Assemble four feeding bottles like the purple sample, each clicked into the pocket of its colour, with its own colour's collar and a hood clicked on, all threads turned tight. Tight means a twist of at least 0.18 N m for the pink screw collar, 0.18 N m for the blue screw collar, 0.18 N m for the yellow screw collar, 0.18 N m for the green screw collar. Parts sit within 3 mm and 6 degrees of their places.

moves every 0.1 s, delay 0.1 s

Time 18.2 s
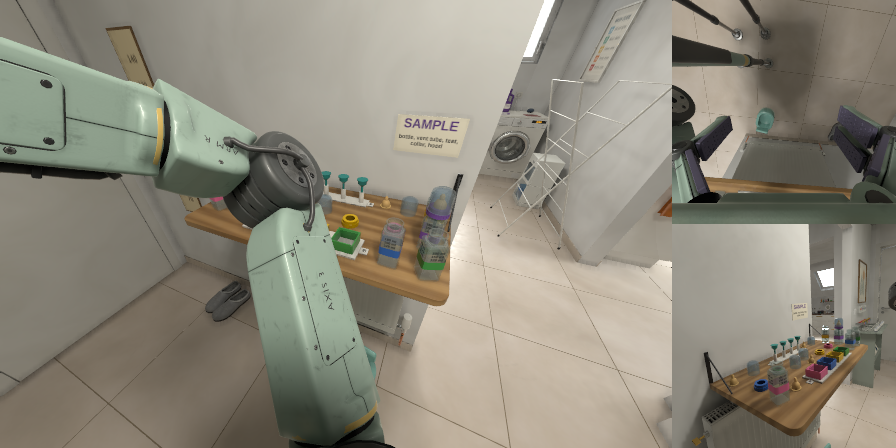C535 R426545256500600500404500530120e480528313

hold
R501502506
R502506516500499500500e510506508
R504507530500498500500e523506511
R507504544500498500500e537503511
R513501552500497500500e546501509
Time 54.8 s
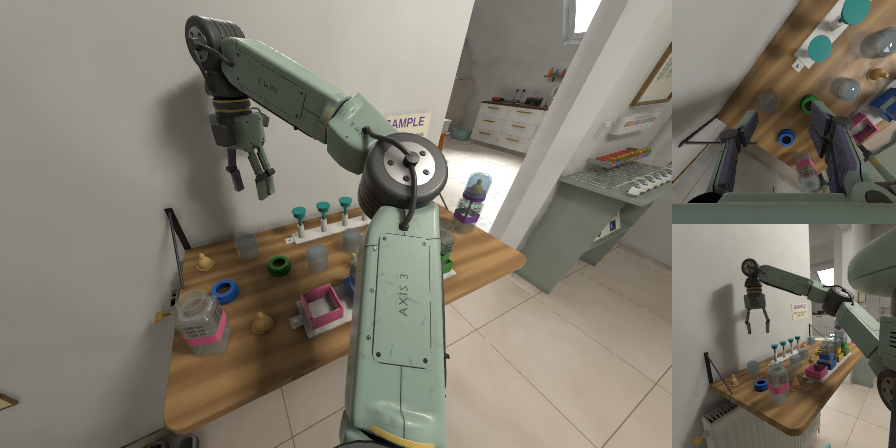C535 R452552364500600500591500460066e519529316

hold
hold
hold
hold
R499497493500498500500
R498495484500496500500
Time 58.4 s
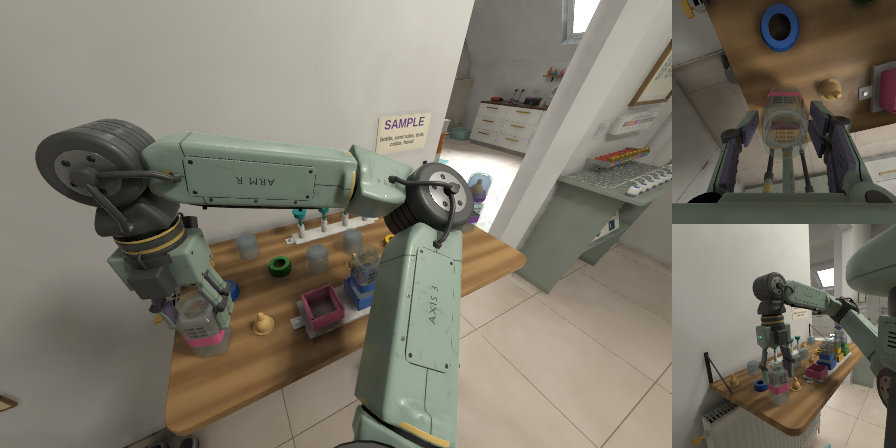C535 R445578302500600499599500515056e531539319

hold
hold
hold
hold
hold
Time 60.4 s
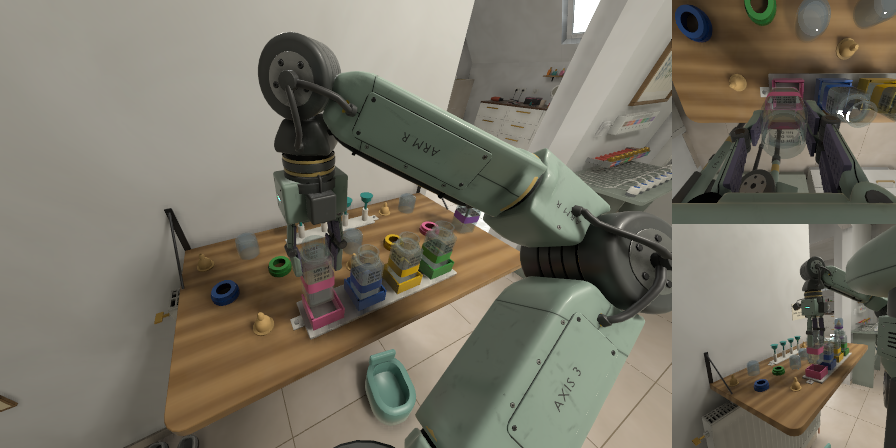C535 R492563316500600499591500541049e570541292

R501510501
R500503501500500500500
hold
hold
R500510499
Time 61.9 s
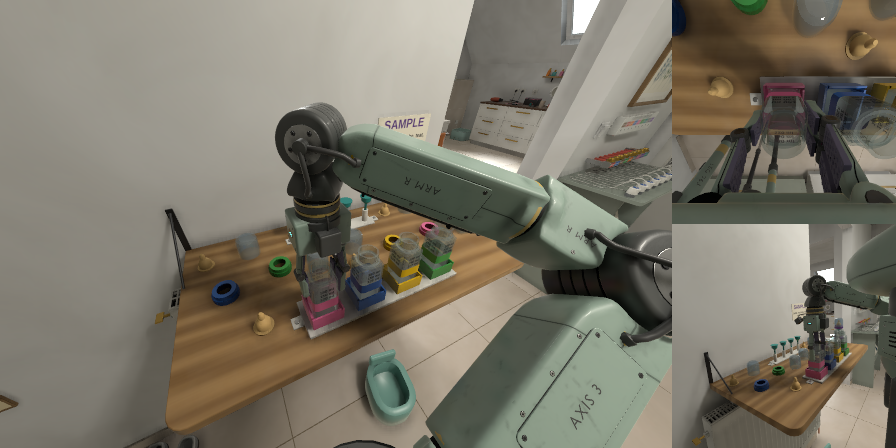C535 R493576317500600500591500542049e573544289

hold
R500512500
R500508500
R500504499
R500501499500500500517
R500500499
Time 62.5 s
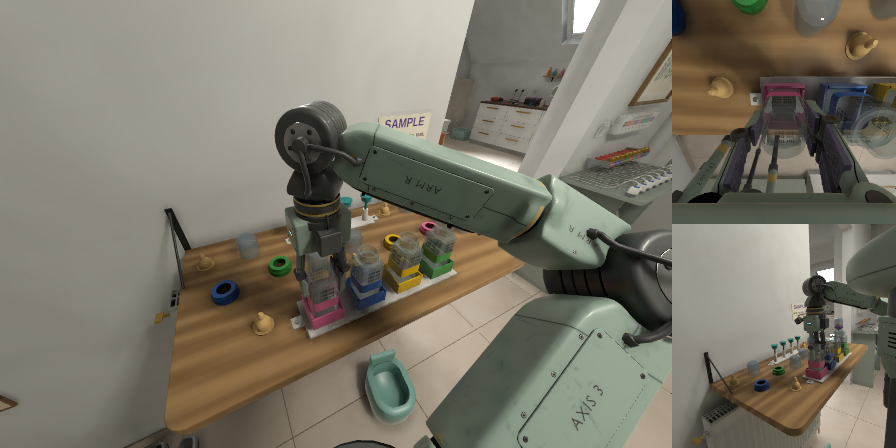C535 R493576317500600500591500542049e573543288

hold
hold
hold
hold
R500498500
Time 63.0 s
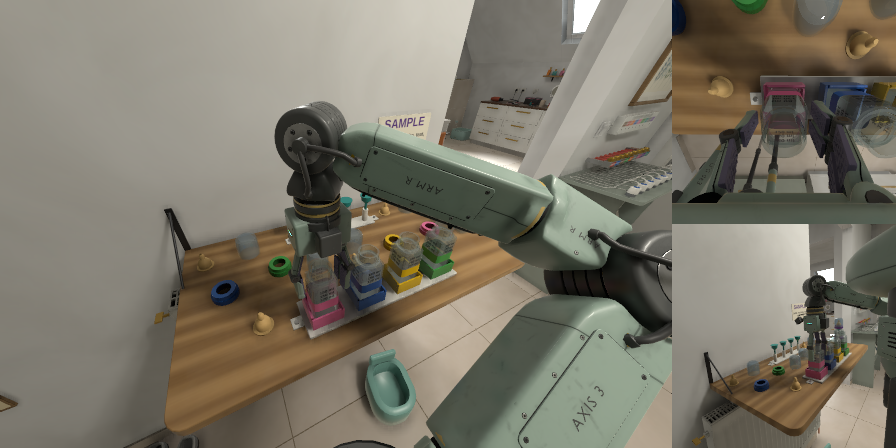C535 R493576316500600500591500542066e573544288

R500489500
R499478500
R499470501
R499469503500502500500
R497479512500507500500
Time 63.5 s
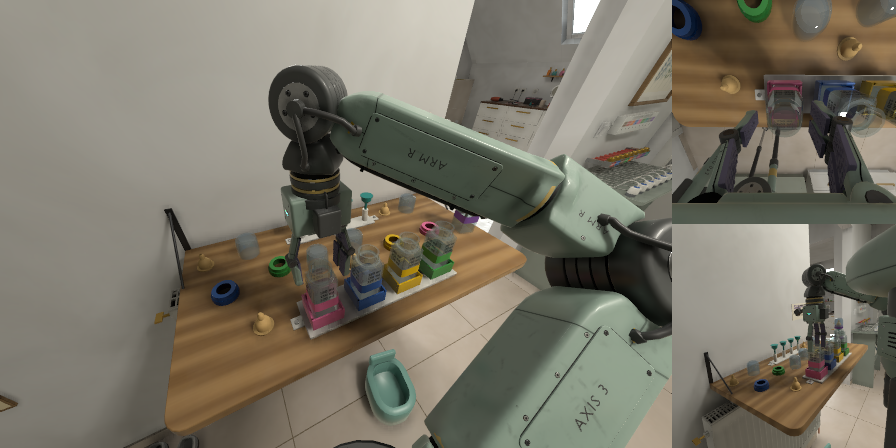C535 R492564317500600500591500541066e570538287

R493493522500512500500
R489502534500518500500
R487505543500523500497e480488515
R486505549500526500500e477498526
R485505550501526500496e475503529
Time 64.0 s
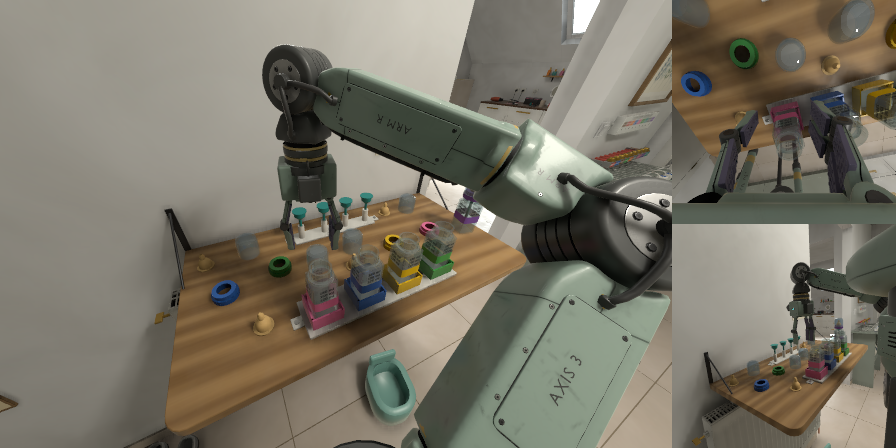C535 R487563336500600499600500506063e561532295

R485505550501527500500e473507531
R485504550501527500500e472505528
R484505552501527500500e469500524
R485506551501527499500e467497521
R486504546502525499500
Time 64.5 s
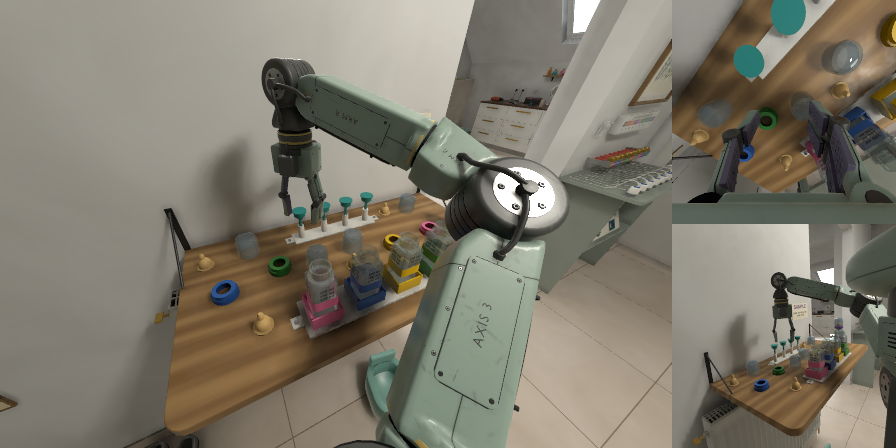C535 R479565364500600498590499457062e544533309

R488502540502522500500
R491505528501515500500
R495508518501510500500
R498507509
hold
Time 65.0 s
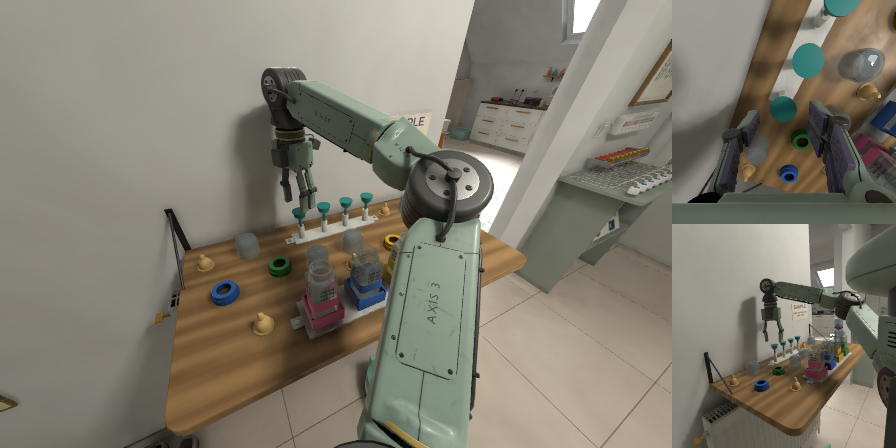C535 R475568377500600499576499435062e534534315

hold
hold
R500505500501500500494
R500509500501500500491
R501509500
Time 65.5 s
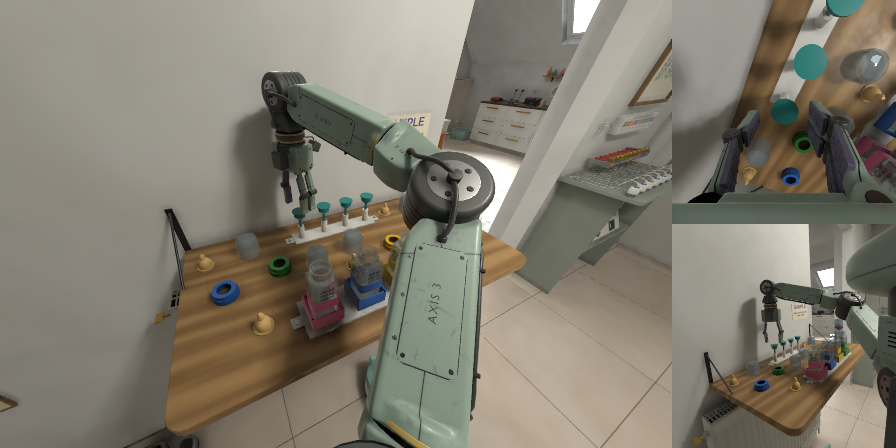C535 R475570377500600500576500435058e535535315

R500507500500500500494
R500505500
R500504500
hold
hold
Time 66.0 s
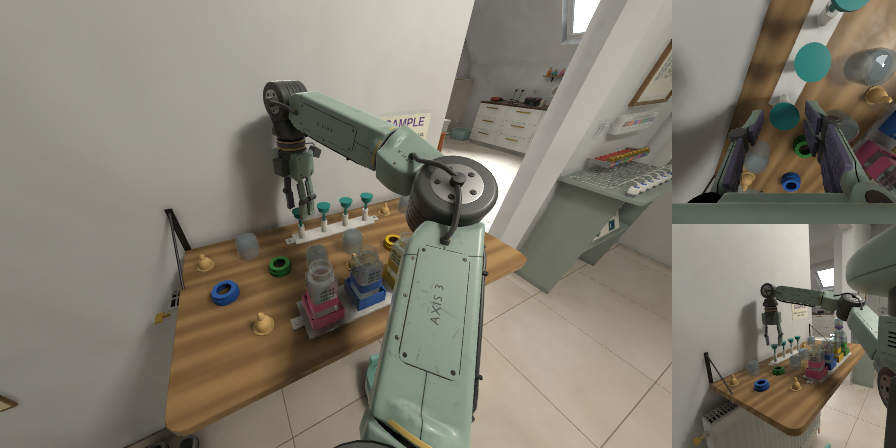C535 R475573377500600501576500435052e536536315

R500500500500500500481
hold
hold
hold
hold
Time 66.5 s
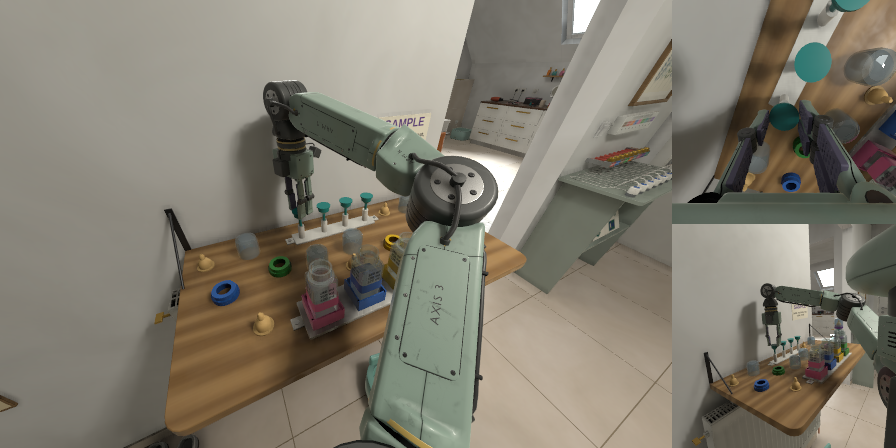C535 R475573377500600501576500435037e536536315

hold
hold
hold
R500488499
R500476499
R500467499
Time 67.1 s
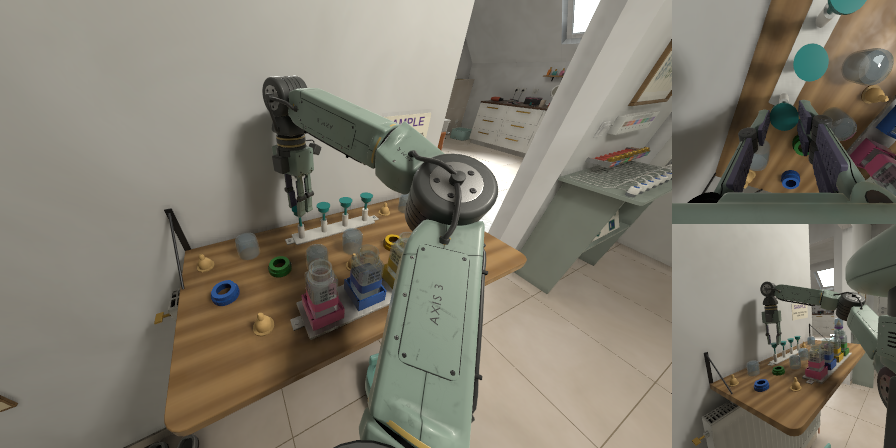C535 R475568377500600500576500435036e534534315

R501466497
R504474485
R509481472e517494487
R514483458e529497483
R517483448e535497478
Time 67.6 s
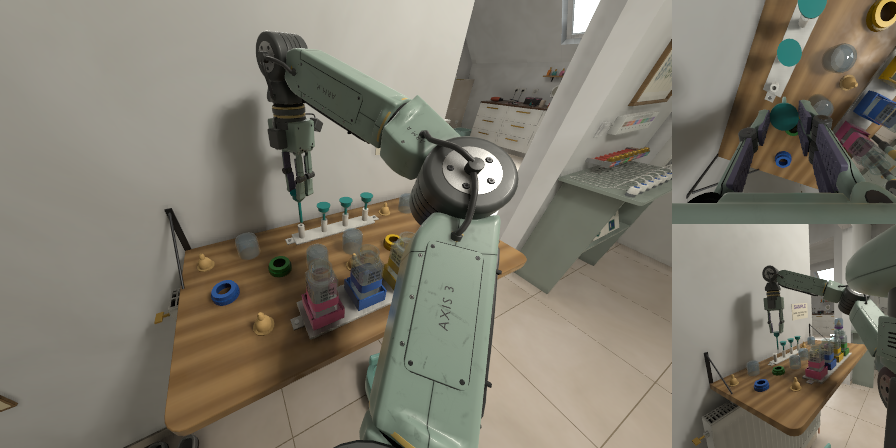C535 R478554366500600501576500435036e539528309

R518481443499500501500e535496475
R519480441499500501500e534497473
R519480443500500503500
R518479443501500504500
R517481446501500505500
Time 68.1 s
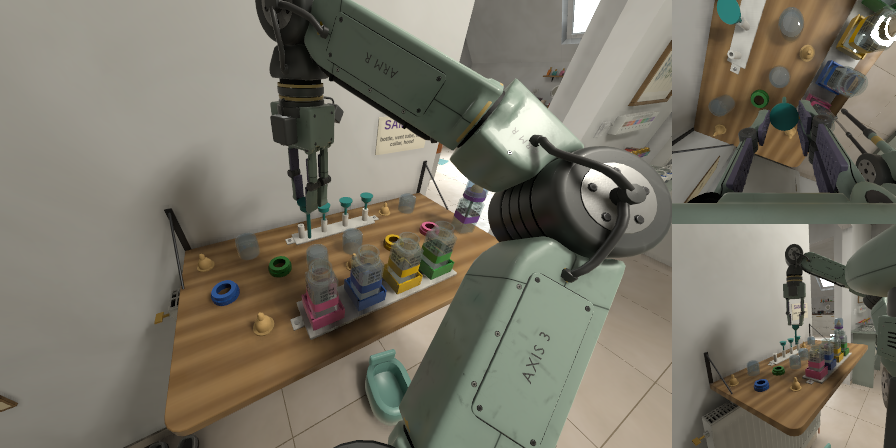C535 R488543335496600504576505435036e558527292

R516484449501500504500
R513493460499500501500e517504481
R508504473497500498500
R502517488496500495500
R498525498495500494500
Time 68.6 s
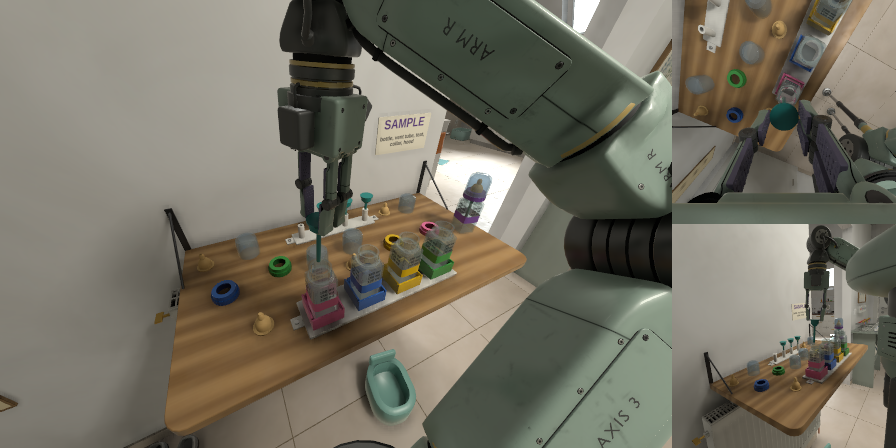C535 R493542316496600503576505435036e566528283

R497530501497500496500
R498532500
R500529500
R501523500e507512504
R500513500
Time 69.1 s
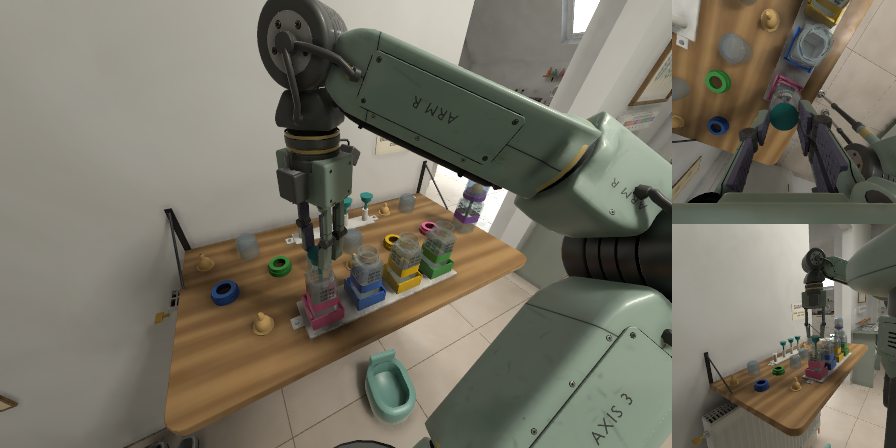C535 R492558317500600500576500435036e569533284

hold
hold
hold
R501503500
R501507500
R500508500
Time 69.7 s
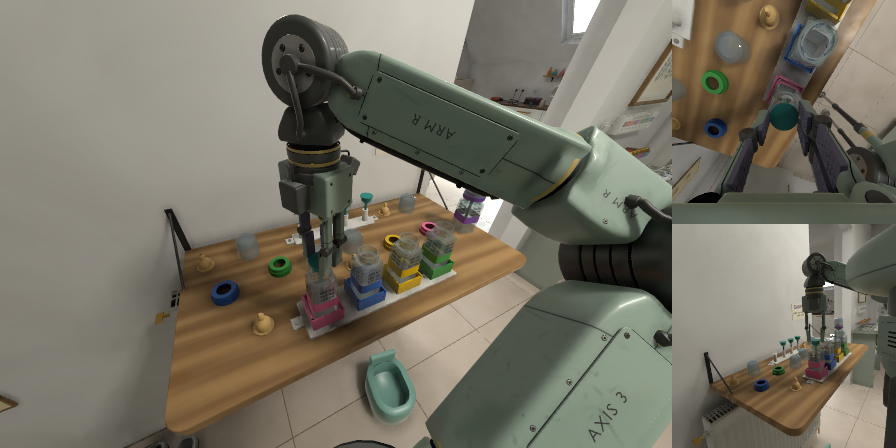C535 R493560317500600500576500435036e570534284

R500506501499500500500
R500504500
R500503500500500500516
hold
hold
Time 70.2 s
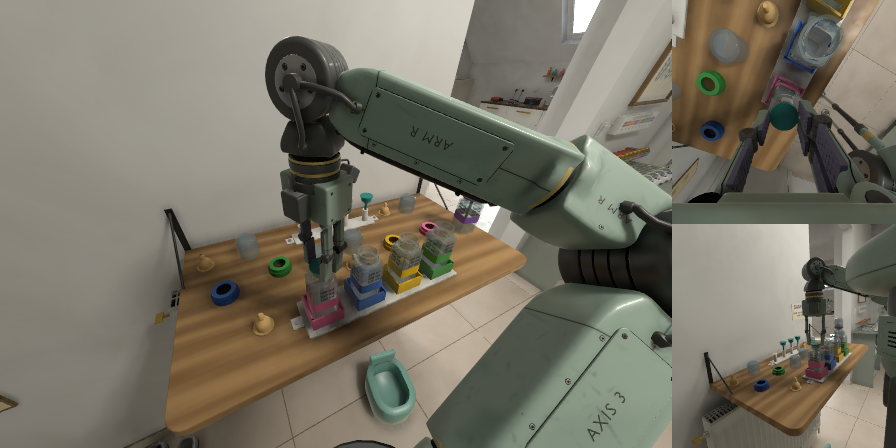C535 R493563317500600500576500435038e570535285

hold
hold
hold
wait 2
R500492499
R498485497
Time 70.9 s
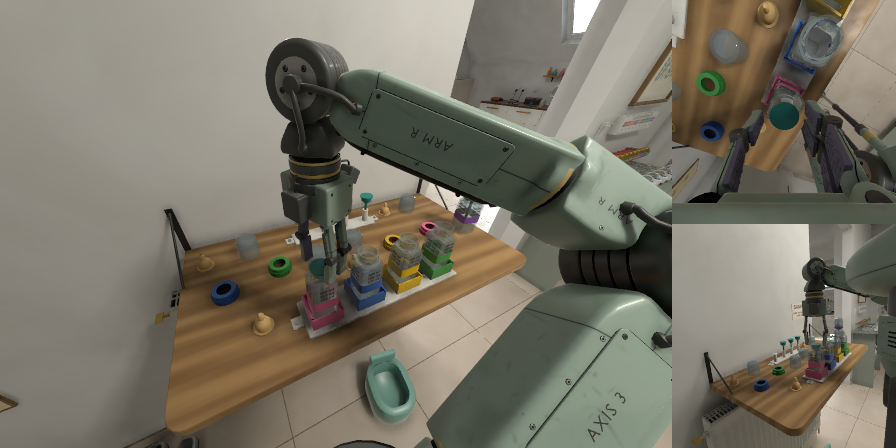C535 R493562317500600500576500435052e570534284

R493491491500503500500
R487501486500506500500
R478510483500507500500e492493503
R470518484500507500500e487501520
R465527491500506500500e482511536
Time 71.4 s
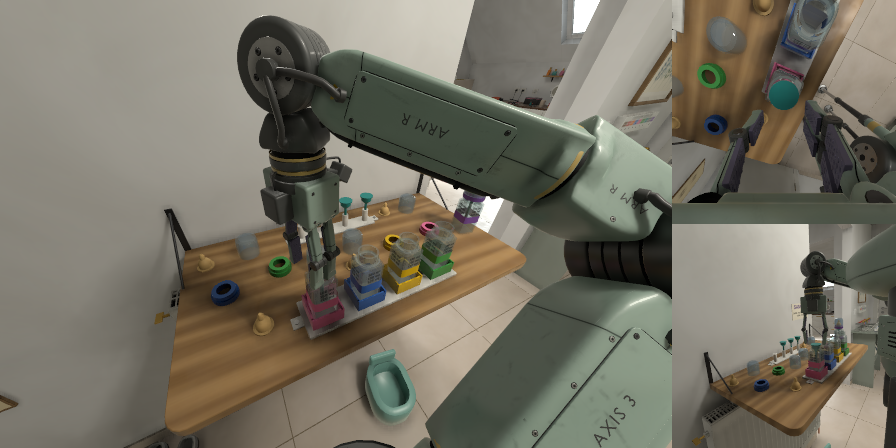C535 R485562310500600500570500429052e566530287

R461535497500505500500e476516544
R463535501500504500500e475514539
R468532502500503501500e478508528
R478526502500502501500e485511522
R489518502e491517519
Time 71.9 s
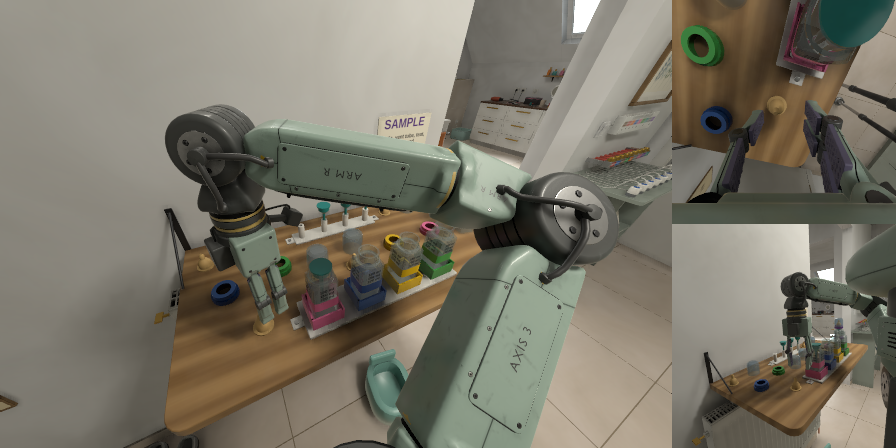C535 R466579309501600500564500423052e554537305

R496510502e496514512
R499503501
hold
hold
R500512500500500500496
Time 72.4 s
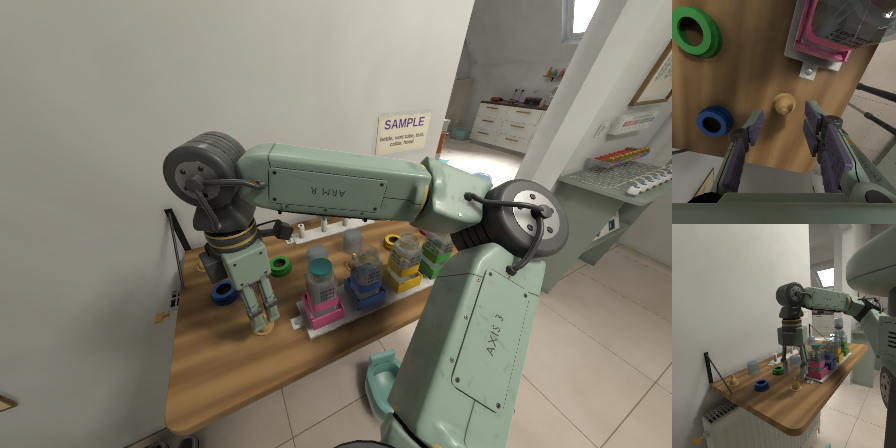C535 R464583310500600500564500423052e553540308

R500523500500500500493
R500525500
R500521500
R500514500
R500506500
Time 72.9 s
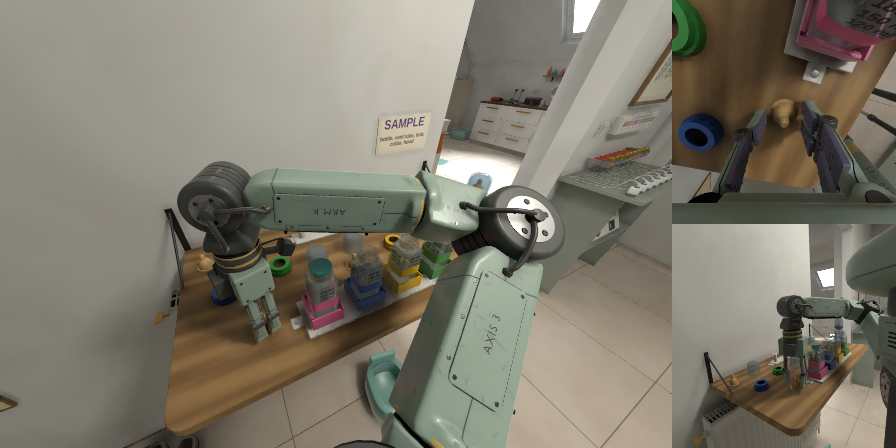C535 R464593310500600500564500423045e554543309

hold
R500500500
R500500500500500500476
hold
hold
hold
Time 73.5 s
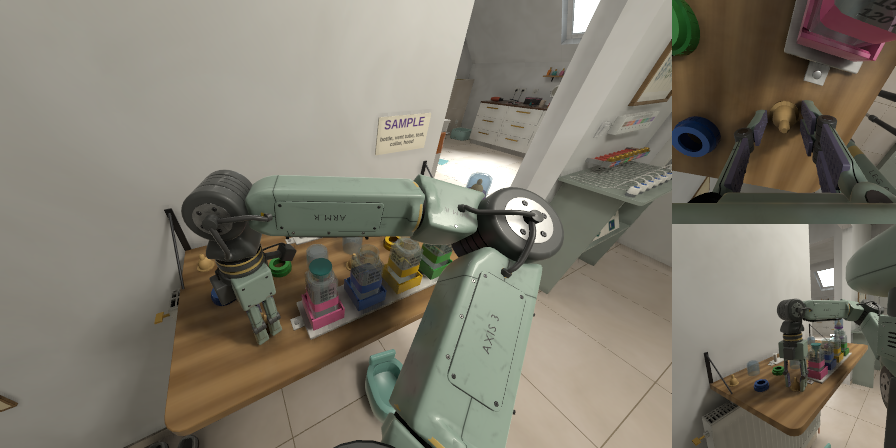C535 R464594310500600500564500423037e554544309

hold
hold
hold
hold
hold
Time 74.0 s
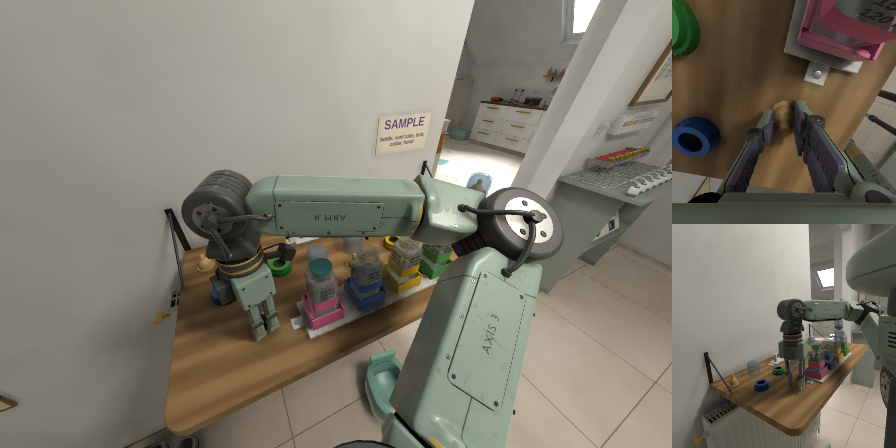C535 R464594310500600500564500423024e554544309

hold
R501488500e501500500
R504475501
R513462502
R522452504500501500500
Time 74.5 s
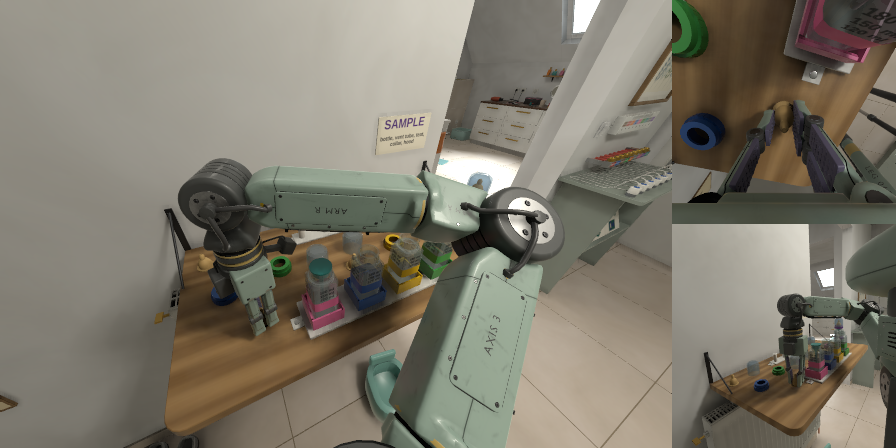C535 R466587310500600500564500423023e555541307

R526447505e512491484
R527447506e509492486
R529454507e509494487
R530465507
R532477509
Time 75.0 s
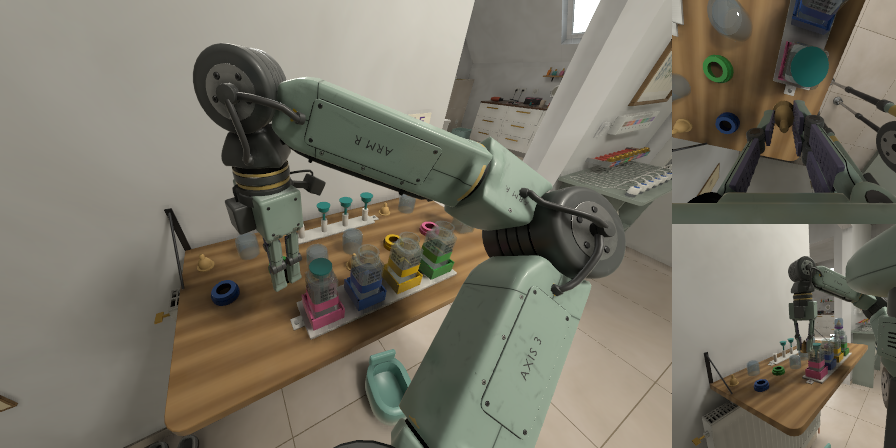C535 R480560313499600500563501423023e562538299

R532488511e517499479
R524501508e515500481
R512509503500499499500e510505492
R504509502
R501504501
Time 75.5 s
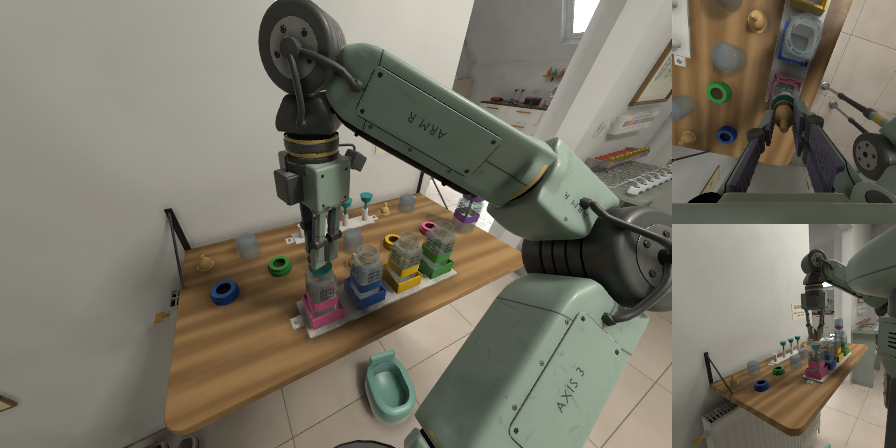C535 R492558316500600500564500423023e568540292

hold
hold
R500504500
R500507500
R500506500
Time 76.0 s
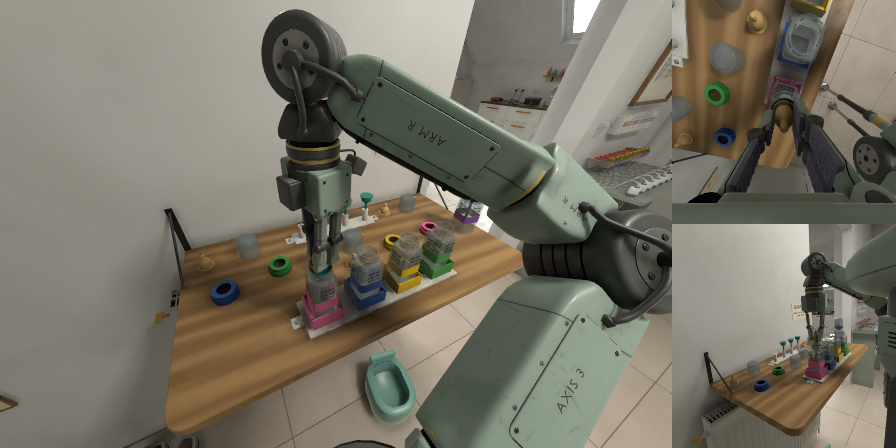C535 R493559317500600500564500423023e569541292

R500503499500500500517
hold
R500501500
hold
hold
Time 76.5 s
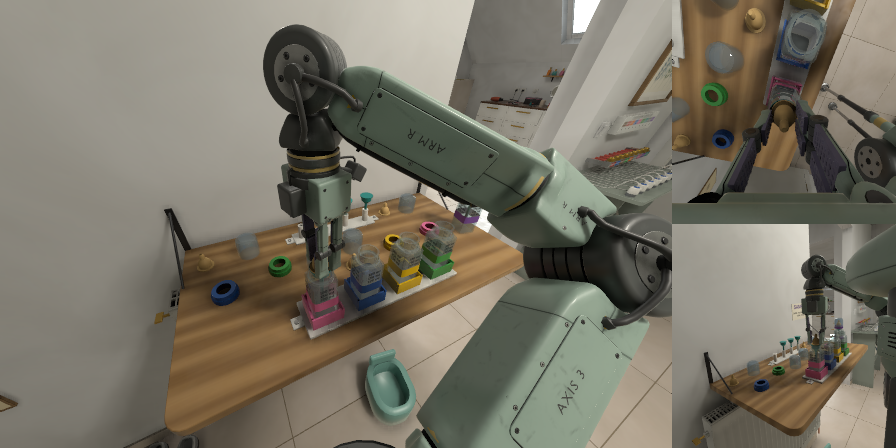C535 R493561316500600500564500423038e569541292

hold
hold
hold
R500488500
R500476501
R500472505e492478491
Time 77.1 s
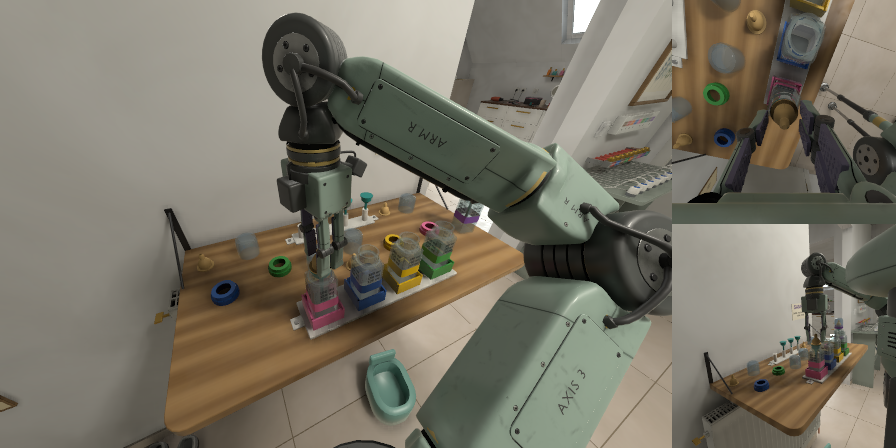C535 R492556317500600500564500423040e568538292

R500476512500500500503e491476488
R500485527e489484497
R500495542500500500508e487493509
R499509552
R498518557501500500508
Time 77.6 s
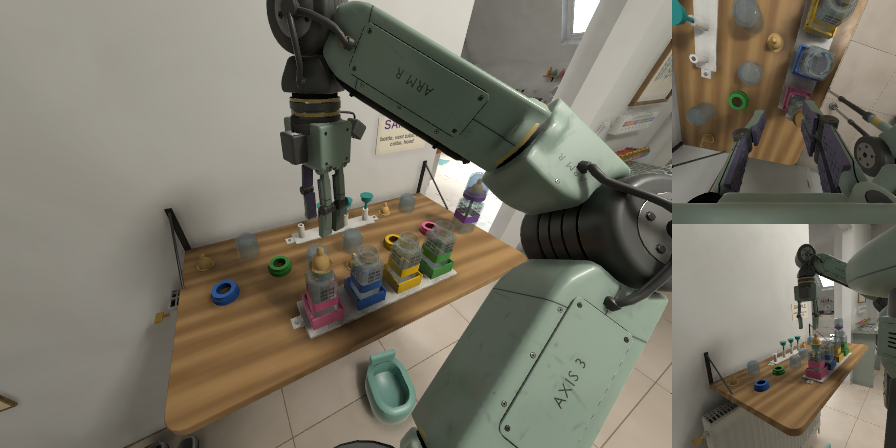C535 R493550334500600499564499423048e561531293

R497521562501500500500
R497521563501500500509
R497522563e477514530
R497522562e475515530
R497519558e473512527
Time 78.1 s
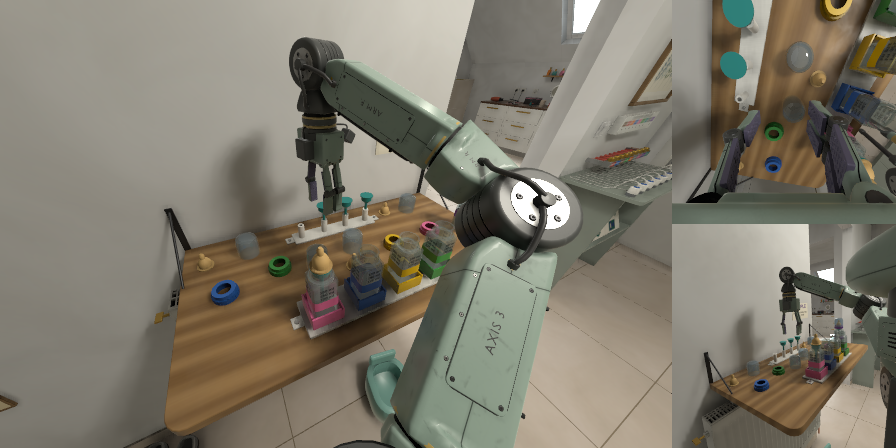C535 R491561367500600499564499423060e549538309

R498516551
R498515537
R498514523
R499509510
hold
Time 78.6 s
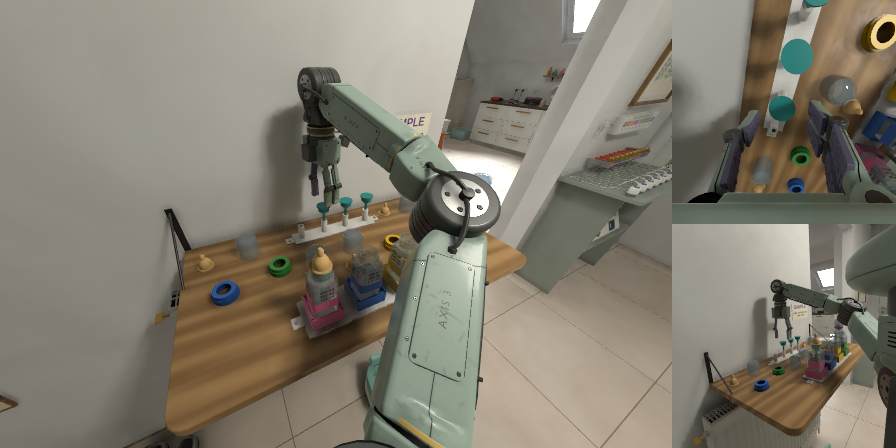C535 R491568385500600499564500423060e539542317

hold
hold
R500505500500500500495
R499510500500500500493
R500510500
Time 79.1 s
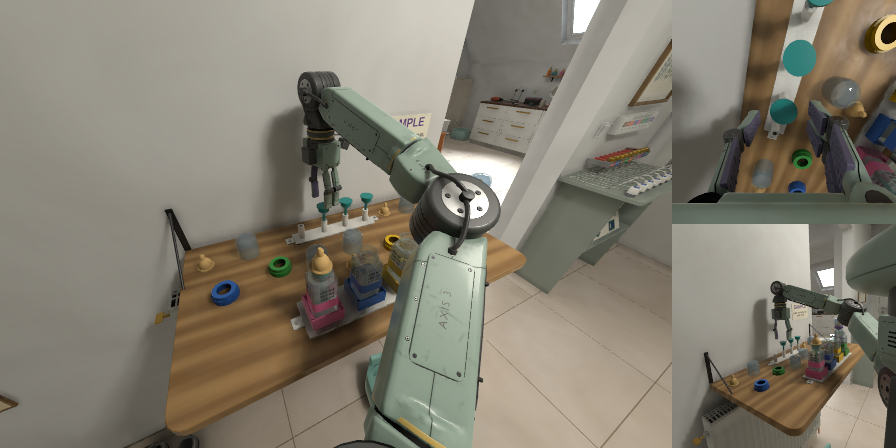C535 R491570385500600500564500423056e540543317

R500507500500500500495
R500505500
R500503500
R500502500
R500501500500500500481
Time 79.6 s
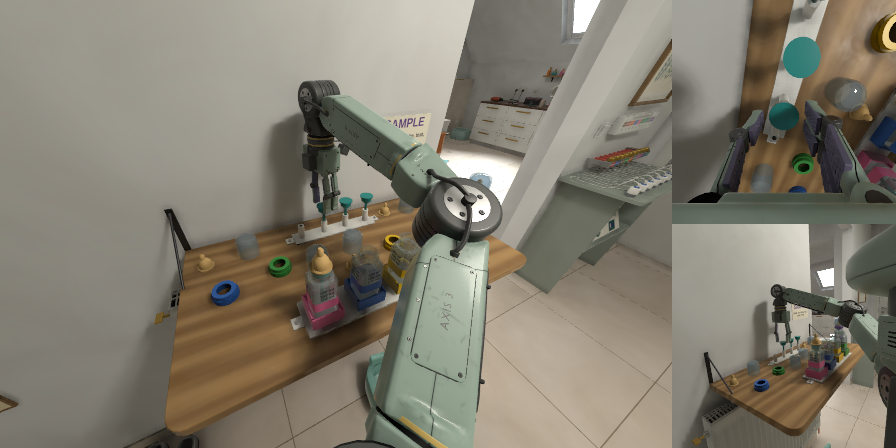C535 R491573385500600500564500423051e542544317

R500500500
hold
hold
hold
hold
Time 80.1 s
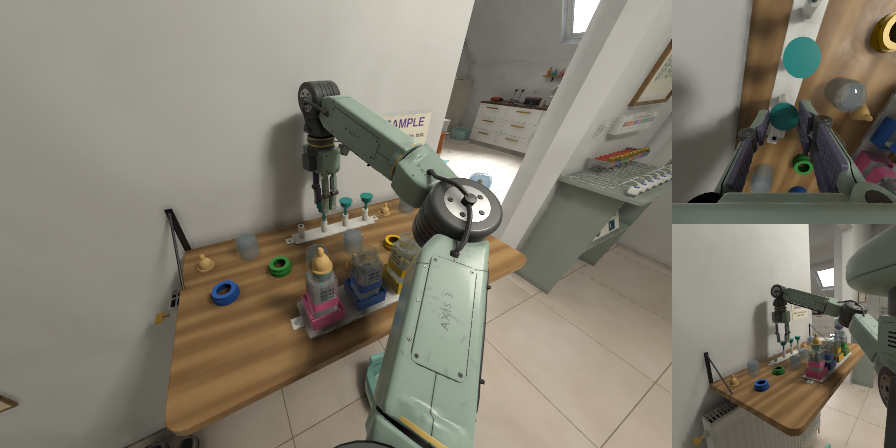C535 R491573385500600500564500423036e542544317

hold
hold
R500488500
R500476500
R500467499
R501466496
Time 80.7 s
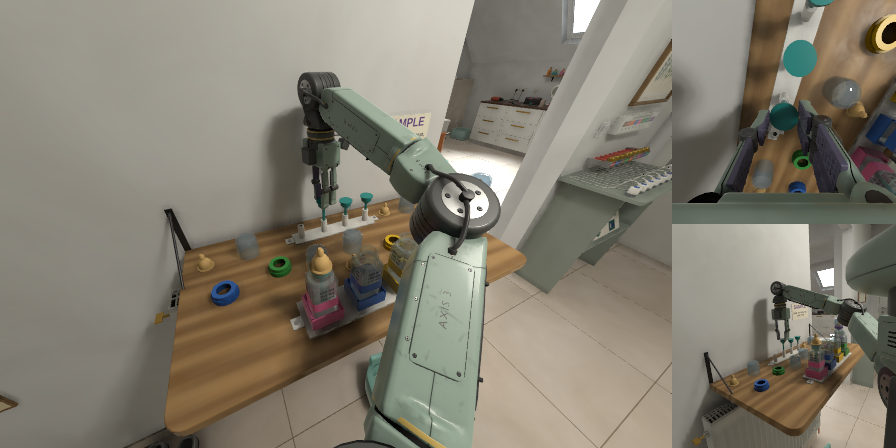C535 R491566385500600500564500423036e538540317

R506474486
R512483473
R518484459
R521482449
R524480444500500501500e539486460
